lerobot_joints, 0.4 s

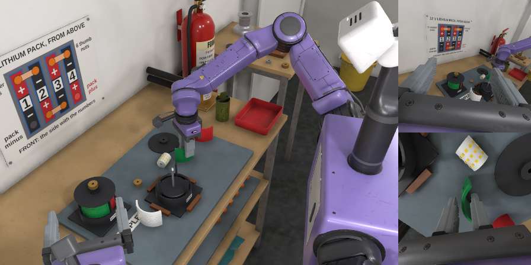R joints 138 36 35 104 104 75 -24, 501 -216 61, 1 0 -100, 70 -71 0, 24. L joints 139 90 65 105 -6 -58 140, 508 304 365, 52 -85 -7, -85 -52 0, 94. Torso joints 671. Base. Camera 234 631 849, 20 -75 -63, -97 -26 0
{"right_j1.pos": 137.9, "right_j2.pos": 35.6, "right_j3.pos": 34.8, "right_j4.pos": 104.2, "right_j5.pos": 103.7, "right_j6.pos": 74.8, "right_j7.pos": -24.2, "right_grip.pos": 26, "left_j1.pos": 138.6, "left_j2.pos": 90.4, "left_j3.pos": 65.0, "left_j4.pos": 104.8, "left_j5.pos": -5.6, "left_j6.pos": -58.1, "left_j7.pos": 140.0, "left_grip.pos": 100, "t1.pos": 671.1, "forward.pos": 0.0, "left.pos": 0.0, "turn_left.pos": 0.0}

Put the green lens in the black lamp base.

{"right_j1.pos": 139.0, "right_j2.pos": 35.6, "right_j3.pos": 35.0, "right_j4.pos": 104.0, "right_j5.pos": 104.0, "right_j6.pos": 76.2, "right_j7.pos": -25.0, "right_grip.pos": 6, "left_j1.pos": 138.6, "left_j2.pos": 90.4, "left_j3.pos": 65.0, "left_j4.pos": 104.9, "left_j5.pos": -5.6, "left_j6.pos": -58.1, "left_j7.pos": 140.0, "left_grip.pos": 100, "t1.pos": 671.2, "forward.pos": 0.0, "left.pos": 0.0, "turn_left.pos": 0.0}
